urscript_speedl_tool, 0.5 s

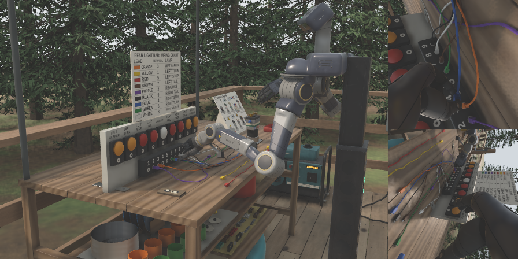R 408 267 2143, -63 71 32, -46 0 -89, 96, tips 15 -12 123, 21 106 124, 4 106 125, -13 107 122, -28 104 102. L -61 479 1658, -82 57 -4, -10 -21 -97, 1, tips 15 -36 124, 16 -58 125, 7 -45 63, -10 -42 56, -22 -41 51. Base. Camera 556, 0 20 98, 100 0 0

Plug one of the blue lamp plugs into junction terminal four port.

speedl(in_tool([0.000, 0.001, 0.000, 0.00, 0.00, 0.00]), a=5) # right
rq_move(0) # right
set_thumb([0.000, 0.000, 0.000]) # right
set_index([0.000, 0.000, 0.000]) # right
set_middle([0.000, 0.000, 0.000]) # right
set_ring([0.000, 0.000, 0.000]) # right
set_little([0.000, 0.000, 0.000]) # right
speedl(in_tool([-0.012, -0.058, 0.091, 0.47, -0.09, 0.48]), a=5) # left
rq_move(255) # left
set_thumb([0.000, 0.000, 0.000]) # left
set_index([0.000, 0.000, 0.000]) # left
set_middle([0.000, 0.000, 0.000]) # left
set_ring([0.000, 0.000, 0.000]) # left
set_little([0.000, 0.000, 0.000]) # left
set_base([0.000, 0.000, 0.000])
